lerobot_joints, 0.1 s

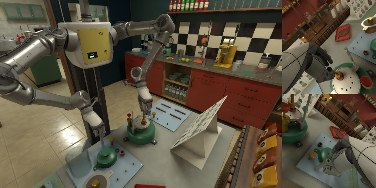R joints 59 62 -126 129 -13 -69 128, 422 -243 121, 1 0 -100, 100 0 1, 15, tips 15 28 134, 17 73 135, 7 47 80, -11 43 71. L joints 98 30 -133 117 14 -49 135, 548 -3 213, -1 -3 -100, -94 34 0, 26, tips 15 -30 134, 26 -72 135, 7 -72 135, -11 -43 72. Torso joints 894. Base. Camera 980 -506 700, -59 65 -48, 74 67 0
{"right_j1.pos": 58.6, "right_j2.pos": 62.2, "right_j3.pos": -125.7, "right_j4.pos": 128.6, "right_j5.pos": -12.9, "right_j6.pos": -68.7, "right_j7.pos": 128.0, "right_grip.pos": 15, "right_thumb_x.pos": 14.9, "right_thumb_y.pos": 28.4, "right_thumb_z.pos": 134.5, "right_index_x.pos": 16.7, "right_index_y.pos": 73.0, "right_index_z.pos": 135.3, "right_middle_x.pos": 6.8, "right_middle_y.pos": 47.1, "right_middle_z.pos": 80.0, "right_ring_x.pos": -10.6, "right_ring_y.pos": 43.4, "right_ring_z.pos": 71.2, "left_j1.pos": 97.6, "left_j2.pos": 29.9, "left_j3.pos": -133.2, "left_j4.pos": 116.8, "left_j5.pos": 14.1, "left_j6.pos": -48.9, "left_j7.pos": 135.5, "left_grip.pos": 25, "left_thumb_x.pos": 15.1, "left_thumb_y.pos": -29.6, "left_thumb_z.pos": 134.3, "left_index_x.pos": 25.8, "left_index_y.pos": -71.6, "left_index_z.pos": 135.2, "left_middle_x.pos": 7.1, "left_middle_y.pos": -71.8, "left_middle_z.pos": 135.1, "left_ring_x.pos": -11.0, "left_ring_y.pos": -43.1, "left_ring_z.pos": 71.7, "t1.pos": 893.6, "forward.pos": 0.0, "left.pos": 0.0, "turn_left.pos": 0.0}

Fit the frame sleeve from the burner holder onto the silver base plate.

{"right_j1.pos": 58.2, "right_j2.pos": 62.0, "right_j3.pos": -125.7, "right_j4.pos": 127.9, "right_j5.pos": -13.2, "right_j6.pos": -68.3, "right_j7.pos": 128.3, "right_grip.pos": 15, "right_thumb_x.pos": 14.8, "right_thumb_y.pos": 29.1, "right_thumb_z.pos": 133.9, "right_index_x.pos": 16.6, "right_index_y.pos": 73.1, "right_index_z.pos": 135.6, "right_middle_x.pos": 5.9, "right_middle_y.pos": 47.1, "right_middle_z.pos": 80.0, "right_ring_x.pos": -10.6, "right_ring_y.pos": 43.4, "right_ring_z.pos": 71.3, "left_j1.pos": 92.6, "left_j2.pos": 26.1, "left_j3.pos": -123.1, "left_j4.pos": 118.3, "left_j5.pos": 33.9, "left_j6.pos": -71.0, "left_j7.pos": 142.7, "left_grip.pos": 25, "left_thumb_x.pos": 15.3, "left_thumb_y.pos": -29.6, "left_thumb_z.pos": 134.3, "left_index_x.pos": 25.3, "left_index_y.pos": -72.3, "left_index_z.pos": 136.0, "left_middle_x.pos": 7.1, "left_middle_y.pos": -71.6, "left_middle_z.pos": 135.8, "left_ring_x.pos": -11.0, "left_ring_y.pos": -43.4, "left_ring_z.pos": 70.9, "t1.pos": 897.0, "forward.pos": 0.0, "left.pos": 0.1, "turn_left.pos": 0.0}
